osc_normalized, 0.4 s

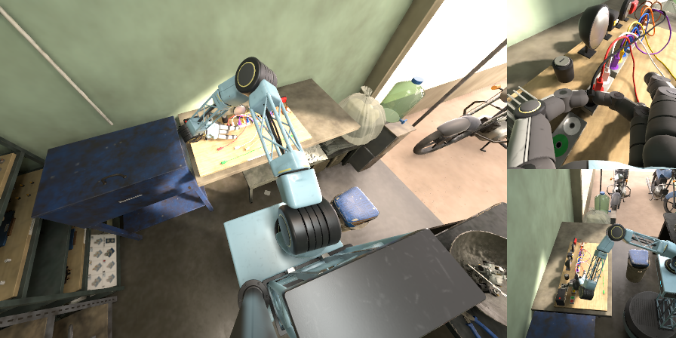R 818 92 56, 46 -73 -50, -83 -56 5, 5, tips 0 -17 157, 30 95 177, 0 11 160, -30 94 177. Camera 4 181 852, 49 -17 -86, -33 -94 0

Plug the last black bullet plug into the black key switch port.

[0.000, 0.001, 0.006, 0.000, 0.000, 0.000, 0.93, 0.000, -0.127, 0.068, 0.000, 0.183, -0.116, 0.000, 0.220, 0.127, 0.000, 0.139, -0.080]
